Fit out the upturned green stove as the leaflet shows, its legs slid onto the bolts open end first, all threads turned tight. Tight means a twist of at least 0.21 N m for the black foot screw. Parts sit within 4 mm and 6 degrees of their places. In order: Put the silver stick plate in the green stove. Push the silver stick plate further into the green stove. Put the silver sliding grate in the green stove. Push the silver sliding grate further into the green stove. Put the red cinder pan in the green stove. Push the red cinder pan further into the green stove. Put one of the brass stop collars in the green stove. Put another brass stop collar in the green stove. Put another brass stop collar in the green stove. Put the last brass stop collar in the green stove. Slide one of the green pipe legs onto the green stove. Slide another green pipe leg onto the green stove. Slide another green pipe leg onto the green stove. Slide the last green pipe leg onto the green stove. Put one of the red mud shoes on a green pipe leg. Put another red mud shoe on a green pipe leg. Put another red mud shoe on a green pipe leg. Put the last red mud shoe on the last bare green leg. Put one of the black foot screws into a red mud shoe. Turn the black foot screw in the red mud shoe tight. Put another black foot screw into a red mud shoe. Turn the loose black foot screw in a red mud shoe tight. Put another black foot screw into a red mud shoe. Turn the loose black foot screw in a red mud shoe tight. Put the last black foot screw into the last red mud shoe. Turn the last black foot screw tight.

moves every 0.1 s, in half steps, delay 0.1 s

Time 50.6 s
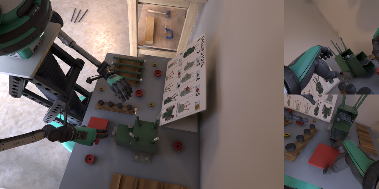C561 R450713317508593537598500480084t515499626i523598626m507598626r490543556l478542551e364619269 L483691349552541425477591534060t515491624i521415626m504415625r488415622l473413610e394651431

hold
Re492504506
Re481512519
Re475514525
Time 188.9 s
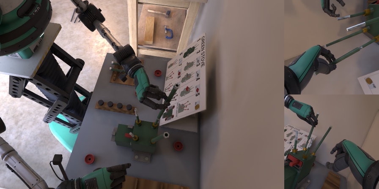C561 R489666271566564539568427503020t515523624i515571625m507543574r490540566l479539560e375646299 L523641318591526468529514595008t516465625i524441625m506441625r490457556l478459551e445642428

L490558494
L492548496500502500500
L494532496
L496518498
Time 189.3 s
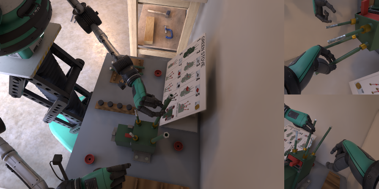C561 R489666271566564539568427503020t515523624i515571625m507543574r490540566l479539560e375646299 L521652317591525468530514594008t516465625i524441625m506441625r490457556l478459551e442644428

hold
L500502500
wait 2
Lt500489497i499506498m500505498
Lt500496499i499502499m500502499
Lt500501500i500499500m500499500
Li500499500m500498500
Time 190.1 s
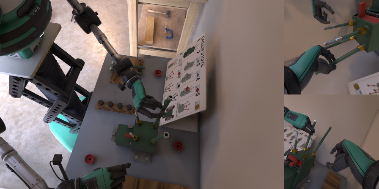C561 R489666271566564539568427503020t515523624i515571625m507543574r490540566l479539560e375646299 L521652317591526468530514594012t515467625i524440625m506440625r490457556l478459551e442644427

Lt501502500i500498500m500498500
Lt501502500i500497500m500498500
L500500500t500506500i500494500m500495500r500501502l500501501
Lt499507499i500493500m500493500l501502503
Lr500500505l500502505
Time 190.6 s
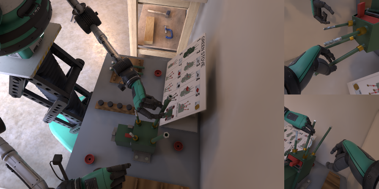C561 R489666271566564539568427503020t515523624i515571625m507543574r490540566l479539560e375646299 L521652317591526468530514594022t516472625i524434625m506435625r490458557l478460552e442644427

Lr500501504
Lt500501500r500501507l500500502
Ll500499503
Lr500501504
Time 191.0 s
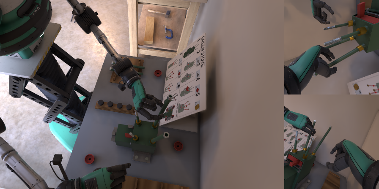C561 R489666271566564539568427503020t515523624i515571625m507543574r490540566l479539560e375646299 L521652317591526468530514594028t515475624i524432625m506432625r490459564l478461556e442644427

hold
Ll501500501
Ll501501502
Ll500500501
L496498502l500501501
L482494507
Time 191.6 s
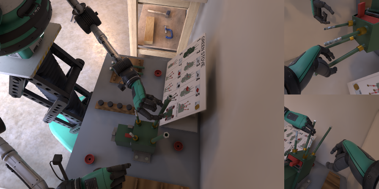C561 R489666271566564539568427503020t515523624i515571625m507543574r490540566l479539560e375646299 L520652317591526468530514594028t515475624i524432625m506432625r490460566l478461559e441644428

L468488515502500500500
L455472529510508496500
L449458543518518493500e526486577
L460448555530530489500
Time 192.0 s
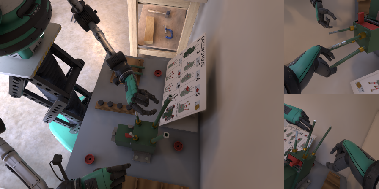C561 R489666271566564539568427503020t515523624i515571625m507543574r490540566l479539560e375646299 L512647323590526464536507593028t515475624i524432625m506432625r490460566l478461560e441644438

L474452563540540487500
L482482571546546487500
L484514574546546487500
L484534578546546487500e554380574
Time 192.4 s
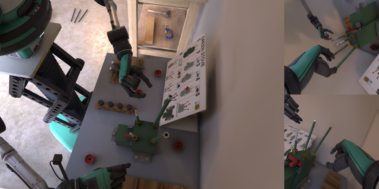C561 R489666271566564539568427503020t515523624i515571625m507543574r490540566l479539560e375646299 L505644337578531446561474574028t515475624i524432625m506432625r490460566l478461560e462620461

L482544579546546487500
L482548579546546487500
L484548578546544487500
L484550576548544487500
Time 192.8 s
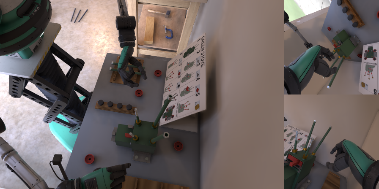C561 R489666271566564539568427503020t515523624i515571625m507543574r490540566l479539560e375646299 L501654354563543435576447538028t515475624i524432625m506432625r490460566l478461560e466604471

L482550575548546485500
L482550575546546485500
L482550575546546487500
L482550575548544487500
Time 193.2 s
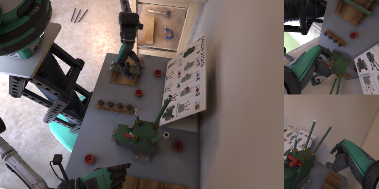C561 R489666271566564539568427503020t515523624i515571625m507543574r490540566l479539560e375646299 L495668372544562434572433485028t515475624i524432625m506432625r490460566l478461560e466600474

L482550573548544485500
L482550573548544485500
L480550573548544485500
L480550571548544485500e512490486
